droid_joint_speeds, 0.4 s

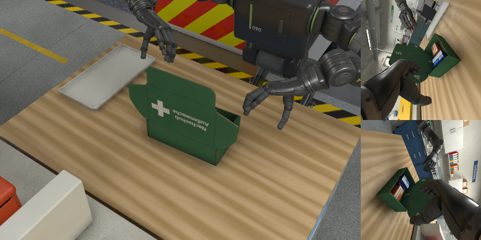R joints 105 59 -72 101 120 -59 -64, 530 -168 209, 53 23 -82, -12 97 20, 81, tips 15 -1 125, 21 94 126, 4 94 125, -13 96 121, -27 96 107. L joints 97 62 -67 104 104 -56 -46, 549 202 171, 50 -9 -86, -16 97 -20, 81, tips 14 1 124, 21 -95 125, 4 -95 125, -12 -95 122, -28 -95 107. Torso joints 191. Base. Camera 1329 466 953, -58 -40 -71, -56 83 0

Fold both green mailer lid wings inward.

[-0.19, -0.28, 0.16, -0.65, 0.30, -0.49, -1.13, 0.16, 0.000, 0.000, 0.000, 0.000, 0.000, 0.000, 0.000, 0.000, 0.000, 0.000, 0.000, 0.000, 0.000, 0.000, 0.000, -0.09, -0.32, 0.13, -0.46, 0.30, -0.20, -0.90, 0.16, 0.000, 0.000, 0.000, 0.000, 0.000, 0.000, 0.000, 0.000, 0.000, 0.000, 0.000, 0.000, 0.000, 0.000, 0.000, 0.001, 0.000, 0.000, 0.000]
